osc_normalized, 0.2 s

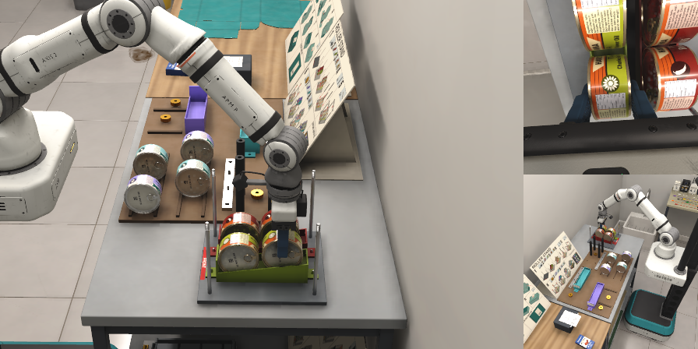R 663 -211 94, 0 0 -100, 1 100 0, 43. Base. Camera 616 -1439 1044, 0 84 -54, 100 0 1

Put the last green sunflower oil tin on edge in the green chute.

[-0.005, 0.000, -0.006, 0.000, 0.000, 0.000, -0.06, 0.000, 0.000, 0.000]
